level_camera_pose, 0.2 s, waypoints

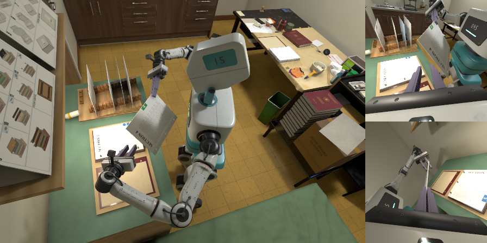R -66 821 767, -8 31 -95, -62 73 30, 2. L -149 886 469, 18 52 84, 96 -27 -4, 30. Base. Camera 1151, 9 80 59, 99 -12 0
R483705442492531405438573530002 L463722367518552584596473496030 B500500500

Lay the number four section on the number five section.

R480711441483527405455584532000
